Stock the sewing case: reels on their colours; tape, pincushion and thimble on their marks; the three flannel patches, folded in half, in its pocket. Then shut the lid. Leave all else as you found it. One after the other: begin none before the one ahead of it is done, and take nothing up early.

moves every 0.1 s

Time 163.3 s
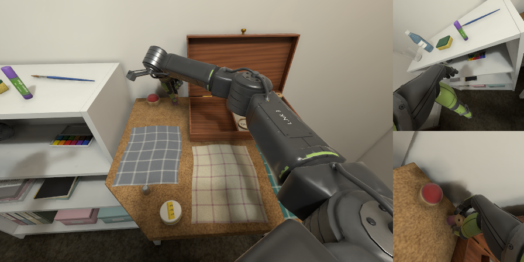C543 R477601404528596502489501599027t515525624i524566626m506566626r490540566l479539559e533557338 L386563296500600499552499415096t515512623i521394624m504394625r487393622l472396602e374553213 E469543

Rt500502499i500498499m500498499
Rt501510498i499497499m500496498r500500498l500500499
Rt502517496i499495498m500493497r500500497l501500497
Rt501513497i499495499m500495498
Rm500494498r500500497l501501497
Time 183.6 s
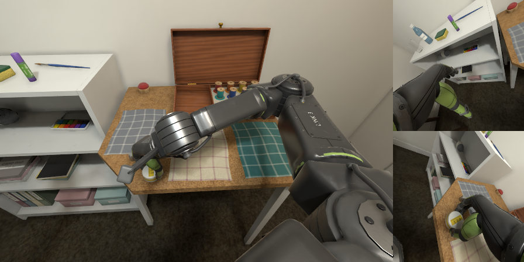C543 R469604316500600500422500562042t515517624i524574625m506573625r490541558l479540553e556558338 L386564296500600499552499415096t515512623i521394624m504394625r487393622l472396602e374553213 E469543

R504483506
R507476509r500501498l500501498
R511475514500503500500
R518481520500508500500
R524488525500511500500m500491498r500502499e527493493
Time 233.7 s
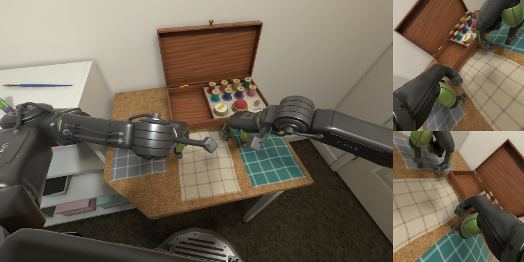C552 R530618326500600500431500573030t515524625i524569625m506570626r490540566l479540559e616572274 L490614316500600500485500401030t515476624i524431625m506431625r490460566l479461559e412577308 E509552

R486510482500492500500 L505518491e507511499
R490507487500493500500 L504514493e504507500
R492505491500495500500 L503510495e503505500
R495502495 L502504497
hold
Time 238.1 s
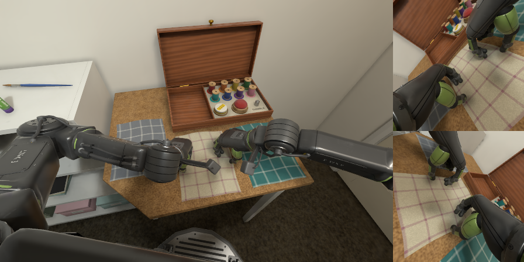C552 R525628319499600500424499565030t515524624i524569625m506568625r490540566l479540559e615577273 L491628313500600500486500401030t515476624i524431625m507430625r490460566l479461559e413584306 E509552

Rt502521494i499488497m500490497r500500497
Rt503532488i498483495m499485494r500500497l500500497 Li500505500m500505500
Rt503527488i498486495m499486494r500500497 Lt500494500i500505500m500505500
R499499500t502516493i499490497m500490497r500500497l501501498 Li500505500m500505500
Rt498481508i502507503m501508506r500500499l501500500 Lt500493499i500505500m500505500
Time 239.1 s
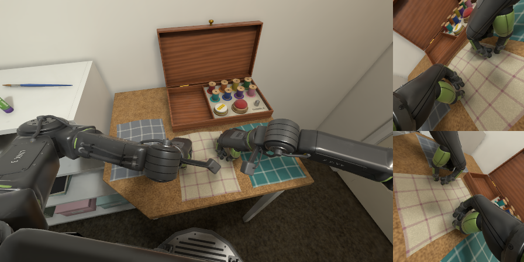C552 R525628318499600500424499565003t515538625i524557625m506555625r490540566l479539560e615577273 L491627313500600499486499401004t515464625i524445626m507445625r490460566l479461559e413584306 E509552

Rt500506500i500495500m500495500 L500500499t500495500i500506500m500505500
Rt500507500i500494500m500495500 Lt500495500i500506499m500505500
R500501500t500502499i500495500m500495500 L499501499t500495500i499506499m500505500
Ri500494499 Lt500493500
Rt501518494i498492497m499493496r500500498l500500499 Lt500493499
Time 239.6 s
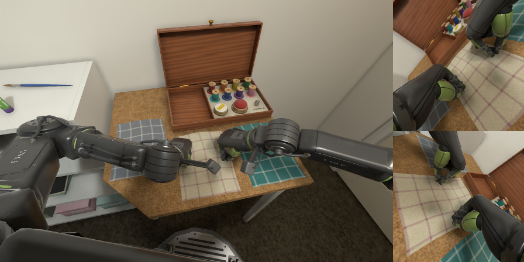C552 R525628318500600500424499565000t515539625i524549625m506548626r490540566l479539560e615577273 L491627313500600500486500401000t515460626i524452625m507452626r490460566l479461559e413584306 E509552

Rt503531487i496488494m498488492r500500497l501500497 Lt500492498i499503499m499504499
Rt504540480i495485492m498485489 Lt502478492i497509496m498509495r500499498l500499499
Rm498486490r500500497l501501497 Lt504466484i495515493m497515490r500500497l501500497
R499500500t504535481r500500497l501500497 Lt505460479i493517491m498517488r500500497l501499497
Ri496483492l500500498 Lt505462480m498516489r500500497
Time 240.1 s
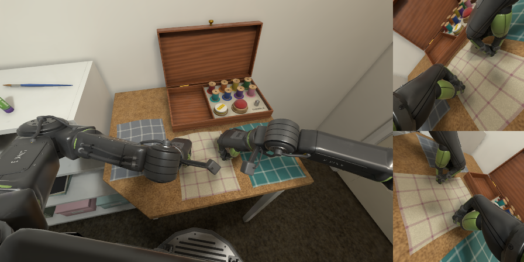C552 R525628318500600500424500565000t515545624i522550625m506546624r490540562l479540556e615577273 L491628312500600499486499401000t515456625i524452625m506455624r490460563l479461557e413584306 E509552

Rr500500497l500500498 Lm498515490r500500497l501500498
Rl500500498 Lt504464481i493516492r500500497l500500498
Rr500500497l500501498 Lr500500497l500500498
Rr499501498l500501498 Lr500499497l500500498
Ll500499498
Rr500501499l500501499 Lr500499498l500499498
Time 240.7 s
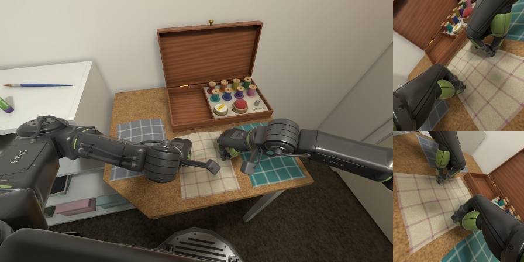C552 R525628319500600500424499565000t515546624i524549625m506546624r490541558l479540552e615577273 L491628312500600499486499401000t515455625i525453625m506455624r490459558l479460553e413584306 E509552

Rr500501499l500501499
Lr500499499l500499499
Rr500501499l500501499 Ll500499499
Rr500501499 Lr499499499
Lr499499499
Rr499501499 Lr499498499
hold
Lr500499500
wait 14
R500498499 L500499500
R500495499 L500496500
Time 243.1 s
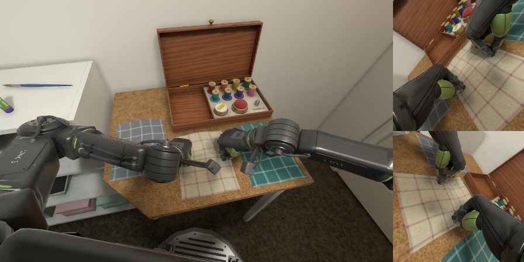C552 R525628318500600500424500565000t515546624i524549625m506546624r490543556l478542551e615577273 L491627312500600499486499401000t515455625i525453625m506455624r490457556l478458551e413584306 E509552

R499491500 L500492500
R499489499 L500489499
R499487498 L500487499
R500485499t500503498i499499499m500502500r500500501 L500487499501500500500
R500486499r500499503l501499503 L500488499t500502500i499497501m501495501r500501503l501501502
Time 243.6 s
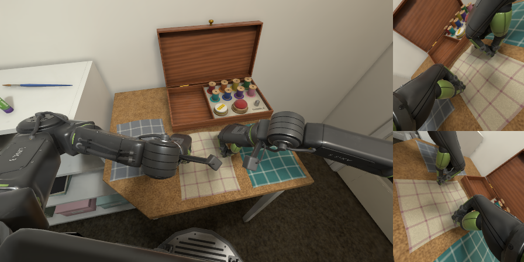C552 R525622318499600500424499565000t516545624i524550626m506547624r490543556l478542551e615575274 L491622312500600500486500401000t515455625i525453625m506455624r490457556l478458551e414582307 E509552

R500488499500500499500t500508497i498496498m500499499r500499505l501498504 L500488499t499503500i500496501m500494502r500502505l501502505
R499491499t503527487i496486494m499489494r500500502l501499502 L500491499t499502499r500502507l501502506
R499494499t502523490i496488495m499491495r500501497l500501498 L500494499m499497501r500502506l500501505
R499496499t501509496i498495498m499497499r500501497l500501498 L500496499t499498498i500501499m499499500
Rt500500499i498499500m500502501r500501497l500501498 Lt499497498i499502499r500500501
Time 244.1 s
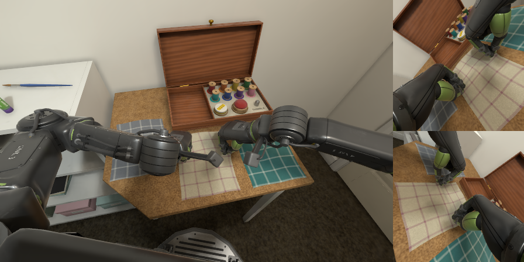C552 R525618318500600500424500565000t515547623i524551626m505548624r490542557l478542552e615573275 L492618312500600500486500401000t515457624i525449626m505450626r490460564l478461558e415581308 E509552

Rt500499499i500499499r500500501l501500500 Lt500496498i499503499m500501499r500499498l501500499
Ri500498499r500499502l501499502 Lt500496499l501500498
Rt500502499r500499503 Lr500500497
Rm499501500 Lr500500498l500499498
Rt500497501i501505502m499503502r500500502l500500501
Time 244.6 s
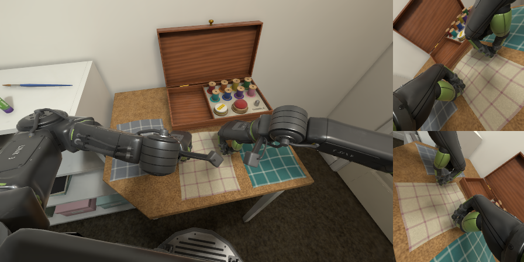C552 R525618318500600500424500565000t516544623i525551625m505549624r490542559l479541554e615573275 L492618312500600500486500401000t515457624i525449626m505450625r490459561l479460555e415581308 E509552

Rt499482503i502519504m500515504r500495509l502497504
Rt498459503i500538503m500536506r499503538l502495523
Rt500453500i497546497m499545502r495539560l499513547
Rt501464497i495533495m499540497r495562551l493550548
Rt501479496r499557522l490563526
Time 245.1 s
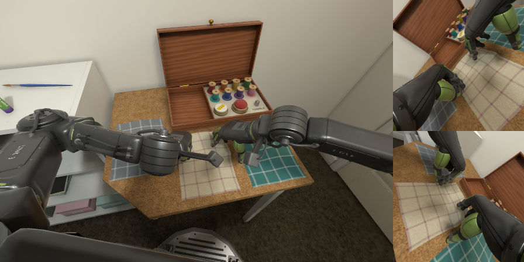C552 R525618318500600500424500565090t515494625i523599626m504600628r486584624l475568609e615573275 L492618312500600500486500401000t515457624i525449626m505450625r490459561l478460555e415581308 E509552

Rt500490497i498509497l494548502
Rm500504499r502514497l499520494
Rt500499500m500502499r500508499l501509495
Rm500501499 Lt499501500i501495501m500502499
Lt499518504i501480504m499510486
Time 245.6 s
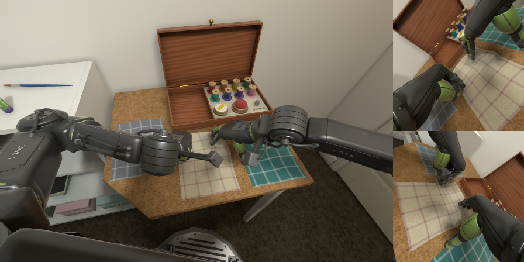C552 R525618318500600500424500565096t515488623i521603625m504606625r487607622l473601604e615573275 L492618312500600500486500401000t515458624i525447626m505451624r490459561l478460555e415581308 E509552

Lt498535503i498461502m499512467r500500502l500501501
Lt497543500i492459499m499506458r500501503l500500502
Lt501532498i493470496m501498469r500502503l500500503
Lt502523496i495480495m502495483r500501503l500500502
Lt502514497i496489497r500500502
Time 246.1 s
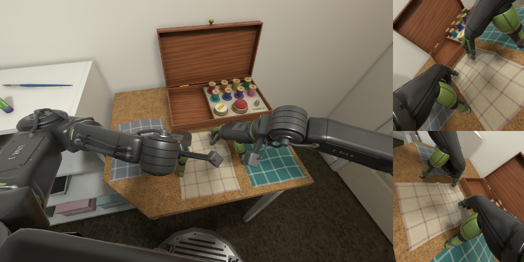C552 R525618318500600500424500565096t515488623i521603625m504606625r487607622l473601604e615573275 L492618312500600500486500401063t515507625i518399626m505458577r490461565l478460558e415581308 E509552

Lm501498497l500500501
Rt500506501i500498500m500496500r500496500l499496502 Lt500497500i498504500r500499501l501501502
R500501500t500516501i500490500m500488500r500488500l500489505 L500501499t500489501i499517501
R500502500t500515501m500488500l500488504 L500502500t499485501i499517501
R500503499t500512500i500493499m500488500r500489500l500488502 L500502500t500487500i500513500
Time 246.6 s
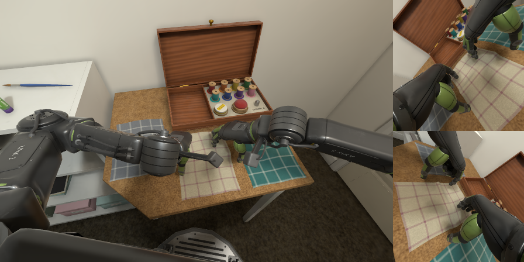C552 R525619318500600500424500565078t515501624i521593626m504596625r487597622l473590609e615573275 L492619312500600500486500401053t515501624i515410625m506456575r490460566l479461560e415581308 E509552

R499503499t500512500i500492499m500488500r500489500l500488500 L499502499t500488500i500513500
R499503500t499513500i500489500m500488500r500489500l500495500 L499503499t500487500i500506500
R499503500t500506500i500489500m500488500r500489500l500497500 L500503500t500494500i500505500
R500503499t500503500i500495500m500495500r500490500 L500502500t500496500i500503500
R500502499t500502500i500495500m500495500r500495500 L500502500t500498500
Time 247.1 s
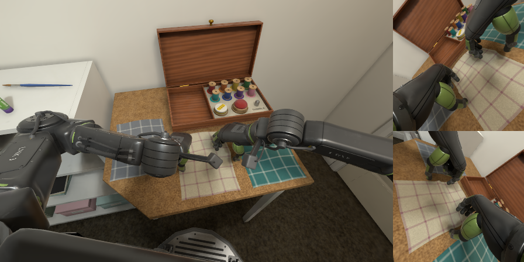C552 R525621318500600500424500565051t515514624i521580625m504580625r488579622l473580609e614574275 L492621313500600500486500401032t515486624i515422625m506456575r490460566l479461560e415582307 E509552

R500502500t500503500i500496500m500497500r500497500 L500503499t500497500
R499502500t500505500i500496500 L500503499t500499500i500502500m500500499
R499503499t500501500 L500502500t501491499i501510499m500500498r500500498l500500498
R499503499 L500502500t500497500i500503500m500500499r500500499l500500499
R500502500t500499500 L500503499t500499500i500498500r500500501
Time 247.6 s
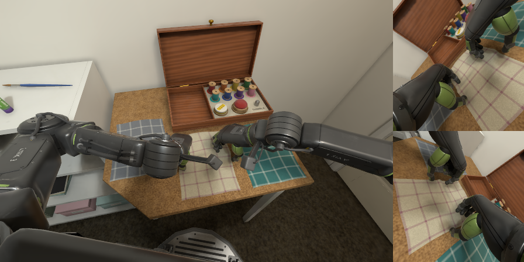C552 R524623319500600500424500565044t515517625i521576625m504577625r488577622l473579609e614575275 L492623313500600500486500401023t515480624i516428625m506456573r490460565l479461559e414583307 E509552

R500502500 L500503499t499503500m500500501r500500501l500500501
R499503499 L500502500t500502500
R499503499 L500502500t500501500
R499503500 L499503499
R500503500 L499503499
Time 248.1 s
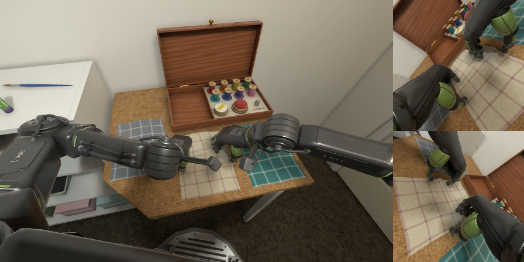C552 R524625319500600500424500565044t515517625i521576625m504577625r488577622l473579609e614576275 L492625313500600500486500401028t515483624i515424625m506456574r490460566l479461560e414584306 E509552

R500503499 L500502500
R500502499500500501500 L500502500
R500502500 L500502499e499498501
R500503500500500500500 L500503499
hold
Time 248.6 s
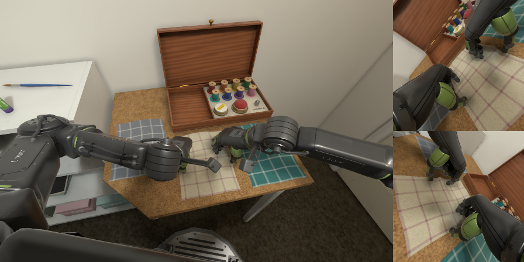C552 R524627319500600500424500565044t515517625i521576625m504577625r488577622l473579609e614577274 L492627313500600500486500401028t515483624i515424625m506456574r490460566l479461560e414584306 E509552

hold
hold
R499500499
R499501499 L500501500
R500503499 L500503500
R500503499 L500504499
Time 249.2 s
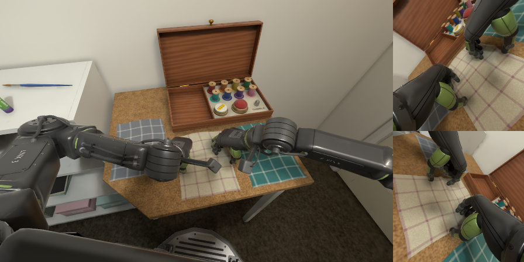C552 R524628319500600500424500565044t515517624i521576625m504577625r488577622l473579609e614578274 L492628313500600500486500401028t515483624i515424625m506456574r490460566l479461560e414584306 E509552

R500503499 L500503499
R500504499 L499504499
L499504499
hold
hold
Ri500501500 L499503499
Lt501501501i499500500
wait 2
Rt500505500i500495500m500495500r500495500l500495500 Lt500496500i500505500
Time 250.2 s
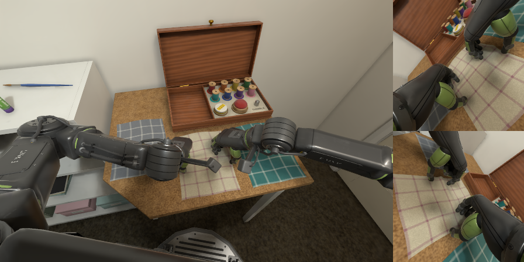C552 R524628319500600500424500565045t515517624i521576625m504577625r488577622l473579609e613578275 L492628314500600500486500401027t515482624i515424625m506456574r490460566l479461560e413584306 E509552

Lt500495500
Ri500495500m500495500r500494500l500495500
R501503500i500494500m500495500r500494500l500495500 L500503500t500495500i500505500
Rt501505500i500494500m500495500r500494500l500495500 Lt500495500
Rt501502500i500494500m500494500r500494500l500495500 Lt501494500i500505500
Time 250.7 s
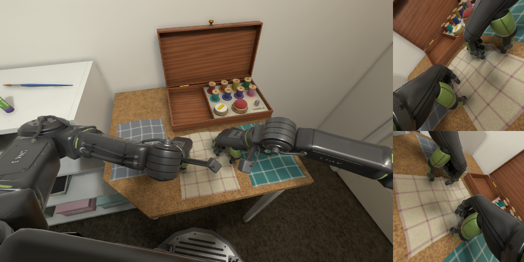C552 R524628319500600500424500565038t515518625i521570626m504571626r488569622l473572609e613578275 L492628313500600500486500401023t514481625i515429625m506456574r490460566l479461560e414584307 E509552

Rt500501500i500493500m500494500r500494500l500495500 Lt501499500i500505500
Ri500492500m500494500r500494500l500495500 Li500505500
R501504499i500496499m500494500r500494500l500495500 L499503500i501506500
Rm500494500r500494500l500495500 Li501506500
Rm500494500r500494500l500495500 Li500507500
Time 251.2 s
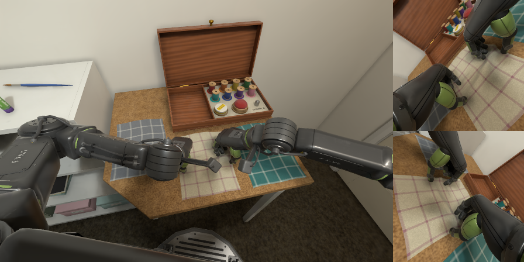C552 R524628319499600500424499565032t515517625i522567626m504561626r488559622l472563609e614578274 L492627314500600500486500401022t515482625i515434626m506456574r490460566l479461560e414584306 E509552

R501504499m500494500r500494499l500495500 Li500508499
Rm500494500r500494499l500495500 Lt501487498i502513496m500500499r500500499l500500499
Rm500496499r500494500l500495500 Lt502472493i504525490m500500497r500500497l500500498
Rt501516498i499494499m500496498r500501500l500498500 Lt504461487i507531484l501500497
Rt502530493i499487496m501492496 Lt504468487i505523487m500500497r500500497l501499497
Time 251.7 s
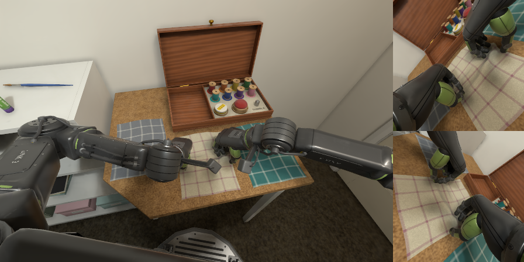C552 R524628320499600501424499565029t515517625i521565625m504557626r487551622l472556609e614578275 L492628313500600500486500401000t516466622i518454620m506456572r490460564l478461558e414585306 E509552

Rt504541486i499481493m501490495 L500500500t503477490i504517490m500500497r500500497
R499499500500500500500t504538486i499485494m501491496r500499500l500498500 L500499500t500504503i498489506m500500503r500500503l500500503
Rt503520491i500489496m500492497r500497500l500496500 Lt501503503i498490506
Lt500500502i498493504
R500499499t502520491i500487496m500491497r500496500l501496500 Lt500498502i499500502
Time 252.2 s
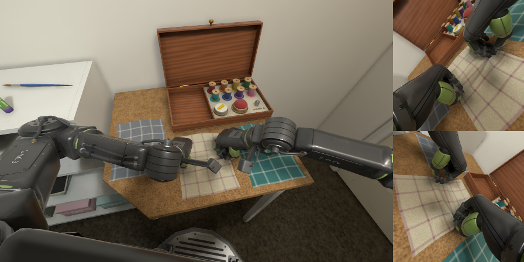C552 R524628319500600500424500565000t517541620i521553623m504549623r487551621l472553609e613578274 L492628313500600500486500401000t515464623i517449624m506456574r490460566l479461559e414585306 E509552

Rt502522490i498486495m501490497r500496500l501496500 Lt500497501i500501501
Rr500496500 Lt500496500i500502500
Rt503525488i498485494m502490496 Lt500494500i500504499
Ri500483494
Ri502483493 Lt500493500
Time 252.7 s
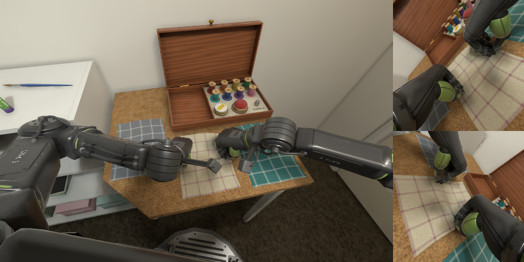C552 R524628319500600500424500565000t515540622i518552624m505547625r487547621l473549609e613578275 L492627313500600500486500401000t515461625i517449625m506456574r490460566l479461560e414584306 E509552

Rt504527487 Lt501492499
Ri498484492 L499503500t501488496i501509497
Lt503475489i504522490m500500497r500500497l500500498
Ri500483492 Lt505463481i507533481
Lt505461479i507534479m500500497r500500497l501500497
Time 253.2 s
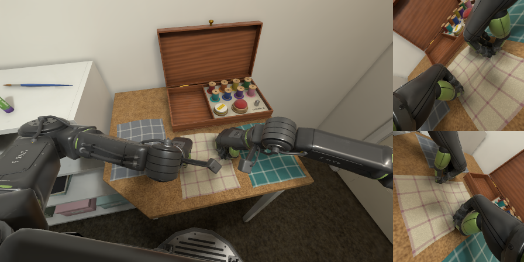C552 R524628319500600500424500565000t516541622i520551625m506547626r487547621l473549609e613578275 L492627313500600500486500401000t514460625i517452625m506456572r490460564l479461558e414585306 E509552

Lt505460480i507533479m500500497r500500497l501499497
Lt506460480m500500497r500500497
Lm500500497r500500497l500500498
Lm500500497r500500497l500500498
Lm500500497l500500498
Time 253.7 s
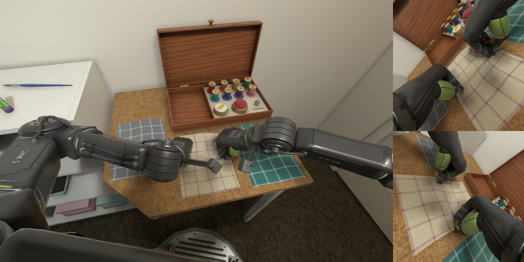C552 R524628319500600500424500565000t516541622i519552625m506547625r487547621l473549609e613578275 L492627313500600500486500401000t512459625i518453624m506456567r490460560l479460554e414585306 E509552

Lm500500497r500499497l500499498
Lm500500497l500499498
Lm500499498
Lr499499499l500499499
Lm500499499l500499499
Lr499498499
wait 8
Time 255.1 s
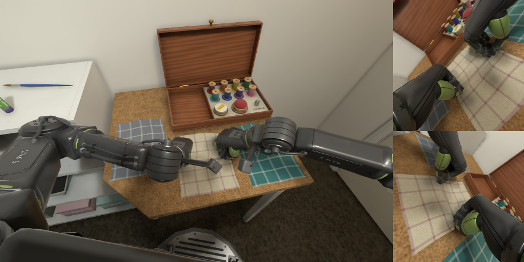C552 R524628319500600500424500565000t516541622i519552625m506547625r487547621l473549609e613578275 L492628313500600500486500401000t510457625i518453624m506455563r490457556l478458551e414585306 E509552

hold
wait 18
Lt511471484i505522484
Lt510474486i504519486
hold
hold
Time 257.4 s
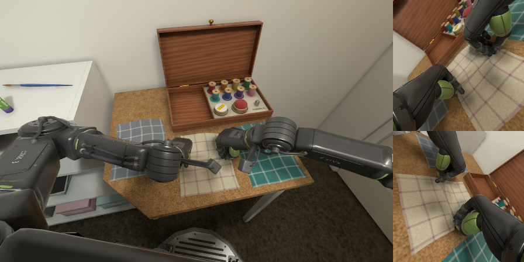C552 R524628319500600500424500565000t516540622i519552625m506547625r487547621l473549609e613578274 L492628313500600500486500401000t508447620i520464619m506454562r490457556l478458551e414585306 E509552

Li504518487
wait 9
R500496499 L500496499
R500493499 L500492499
R499491499m499490494 L500491499
R499491499 L500491499
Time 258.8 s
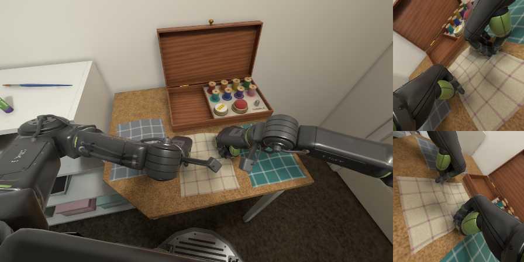C552 R524626319500600500424500565000t516541622i519552625m505547625r487547621l473549609e614577275 L492626313500600500486500401000t508447620i520464619m506454562r490457556l478458551e414584306 E509552

R500491499t504527486 L500491500
R500491499i500482492 L500492500t510481489i503513492m500501499r500499499l500500499
R500491499 L500492499t509489493i502505497m500500498r500499498l500499498
R499491499 L500492499t507497497i501498501m500499498r500499498
R499491499t503527487i497483492 L500491499t506512505i499485506m500502503r500501502l501501502
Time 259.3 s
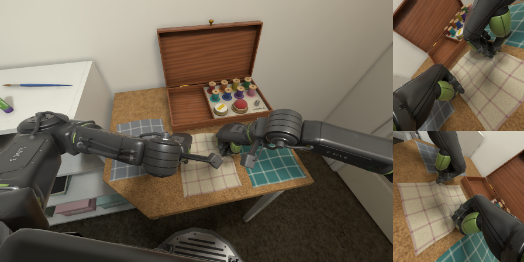C552 R524622319500600500424500565000t517542622i523550625m503546625r487547621l473549609e614574275 L492622313500600500486500401000t509447619i519463620m506453561r490456554l478457549e415582307 E509552

R499491499 L500492499t505507504i499489504m500503505r500502504l501502504
L500495499i499491503m500502506r500502505l501502504
Ri498481491 Li500494502m500501504l501501503
Rt504526486 Lt505504502r500500502
Lt504504502i501493503
hold
Lt502504501i502496501
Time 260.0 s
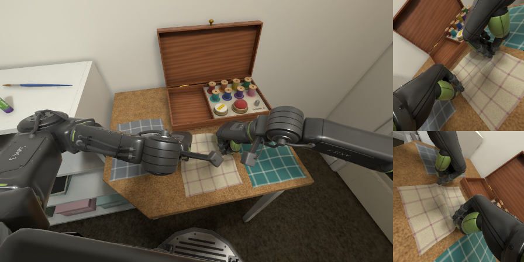C552 R524620319500600500424500565000t516543622i522551625m503547625r487547621l473549609e614574276 L492620313500600500486500401000t509450621i520457622m506456567r490458560l479460554e415582308 E509552

Lt501509503i501490504m500500504r500500501
Lt498524505i501474507m500501519r500504511l501502503
Lt497543504i502451505m498479547r499498537l502504522
Lt503545501i502450499m498454553r495461559l499487547
Lt506535498m498445535r495440548l492451548
